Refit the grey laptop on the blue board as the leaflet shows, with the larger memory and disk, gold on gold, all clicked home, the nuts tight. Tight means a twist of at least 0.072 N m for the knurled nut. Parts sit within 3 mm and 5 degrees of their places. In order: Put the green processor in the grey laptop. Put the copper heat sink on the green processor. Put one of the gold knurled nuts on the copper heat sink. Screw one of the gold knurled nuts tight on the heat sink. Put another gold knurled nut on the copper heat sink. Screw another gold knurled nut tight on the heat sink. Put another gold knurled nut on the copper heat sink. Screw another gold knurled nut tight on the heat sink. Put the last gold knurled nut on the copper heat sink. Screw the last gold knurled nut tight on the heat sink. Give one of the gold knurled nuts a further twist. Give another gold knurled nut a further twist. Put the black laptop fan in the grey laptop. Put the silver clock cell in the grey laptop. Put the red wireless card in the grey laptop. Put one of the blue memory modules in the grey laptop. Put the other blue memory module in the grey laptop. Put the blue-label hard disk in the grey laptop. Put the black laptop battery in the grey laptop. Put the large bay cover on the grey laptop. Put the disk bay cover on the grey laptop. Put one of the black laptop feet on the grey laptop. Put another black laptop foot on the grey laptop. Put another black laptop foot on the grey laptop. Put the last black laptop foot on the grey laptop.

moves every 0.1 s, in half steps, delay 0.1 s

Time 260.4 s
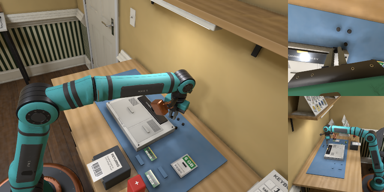C542 R549668399500600500588501453013

R380482387499408498500
R376494384497402499500
R376498382498402500500
R382498386498404500500
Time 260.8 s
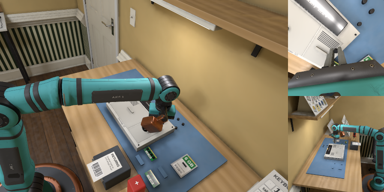C542 R528666378500600501600500510013

R390500394498412500500
R414506418498432499500
R440514445497454501500
R469512472497476501500
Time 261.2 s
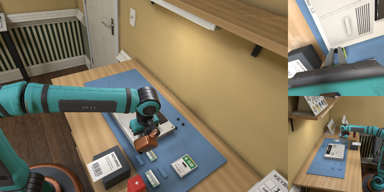C542 R512667363500600501585499552013

hold
hold
R496498499
hold
hold
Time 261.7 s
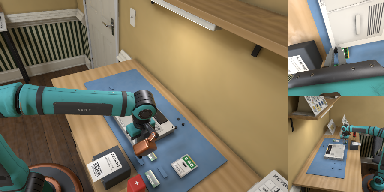C542 R511668361500600500583500556013

hold
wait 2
R497506501
R497518501
R497522501
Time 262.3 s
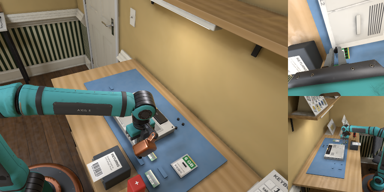C542 R511670361500600500583500556013

R497520501
R496512499
hold
hold
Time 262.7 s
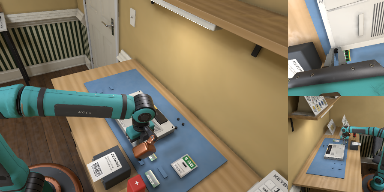C542 R511673362500600500583500556013

hold
R498498499500500500510
R498496499500500500507
hold
hold
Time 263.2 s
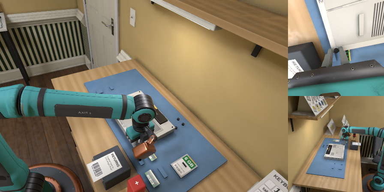C542 R511673361500600500583500556020

R497492501
R497482501
R497478501
R496482499
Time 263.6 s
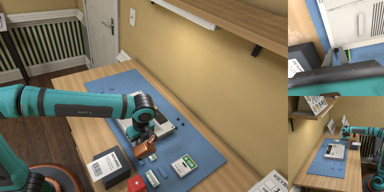C542 R511671361500600500583500556020

hold
hold
hold
R498498499500500500487
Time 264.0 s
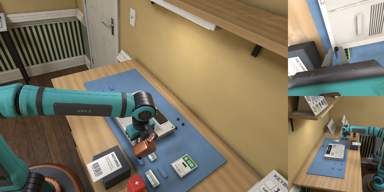C542 R511670361500600500583500556020

hold
hold
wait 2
R497500501
R497504501
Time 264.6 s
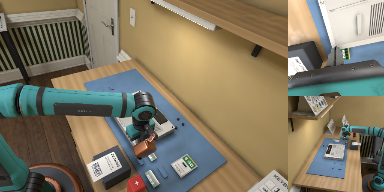C542 R511670361500600500583500556003

R497508501
R497508501
R497508501
R498512499
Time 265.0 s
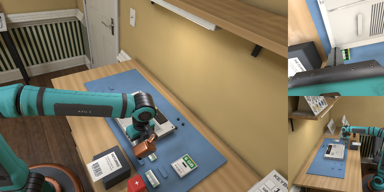C542 R511671361500600500583500556003

hold
R498512499
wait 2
R497502501
R501492503500496500505
R522480517500482500500
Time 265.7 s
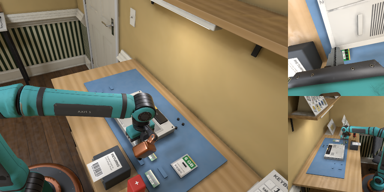C542 R511671361500600500583500556004

R549470535500464500503
R579474554500444500500
R601486570500428500505
R612494580501418499500
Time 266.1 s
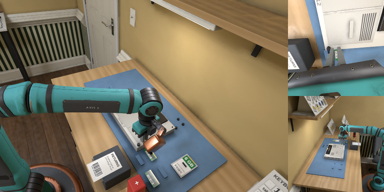C542 R521667368500600499567501574014

R615498583502416499504
R615498583502416499500
R615498581502416499503
R609498575502422499500
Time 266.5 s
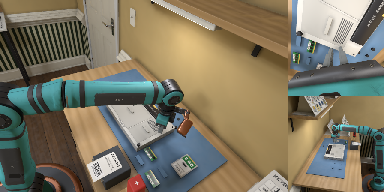C542 R542667383500600500521501598021

R594502567502432498500
R569508549502450498500
R542514530500468498500
R518512513500484498500
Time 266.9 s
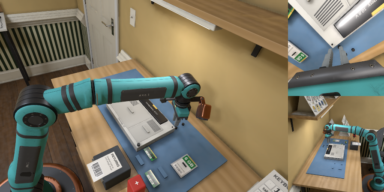C542 R558669394500600500482500598021

R505504505
hold
hold
hold
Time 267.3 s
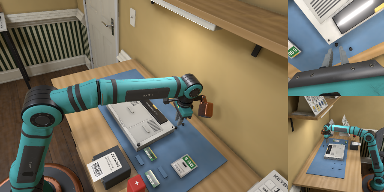C542 R559670395500600500477500597021

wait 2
R498514502
R500534502
R500548502
R498550502
R498540502
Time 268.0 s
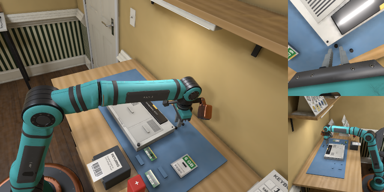C542 R560676395500600500477500597021

R496530499
R498518500
R498508500
hold
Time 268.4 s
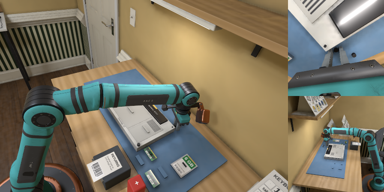C542 R560682395500600500477500597021

hold
hold
R496496499500500500488
hold
hold
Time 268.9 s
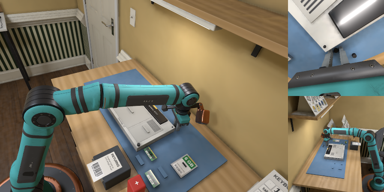C542 R560682395500600500477500597012

hold
hold
R498498500500500500496
R498498500500500500504
hold
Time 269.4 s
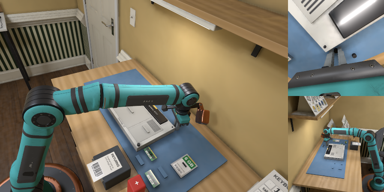C542 R560682395500600500477500597013

hold
R496478499
R496458499
R498434500
R494422499500502500500
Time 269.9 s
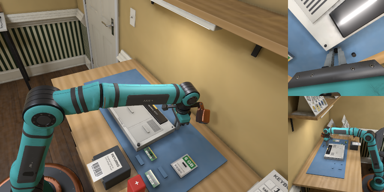C542 R560678395500600500477500597013

R477430483500512500500
R458446468500524500500
R454474464500526500500
R464498472500520500500
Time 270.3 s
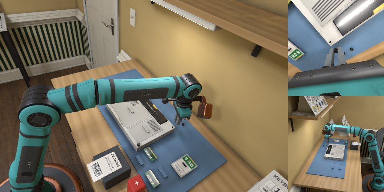C542 R555667392500600500486500599013

R481508486
R491506493500504500500
R496498498500502500500
hold
